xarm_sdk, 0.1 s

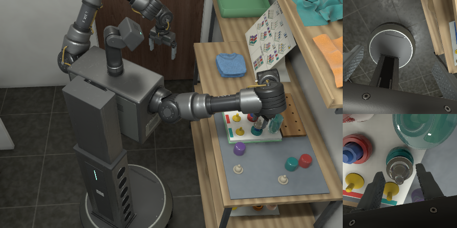R 388 -544 106, 0 0 -100, -42 -91 0, 50. L 387 -9 286, 0 0 -100, 0 -100 0, 110. Base. Camera -781 -737 1458, 56 32 -76, 52 -85 2
right.set_servo_cartesian([387.8, -543.6, 105.6, 179.8, 0.1, -24.6])
right.set_gripper_position(388)
left.set_servo_cartesian([387.1, -9.5, 285.9, -180.0, 0.1, 0.0])
left.set_gripper_position(850)
base.move(0.0, 0.0, 0.0)

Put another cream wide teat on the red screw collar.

right.set_servo_cartesian([381.9, -551.6, 139.4, 179.8, 0.1, -24.6])
left.set_servo_cartesian([386.7, -9.2, 286.1, -180.0, 0.0, 0.0])
base.move(0.0, 0.1, 0.0)
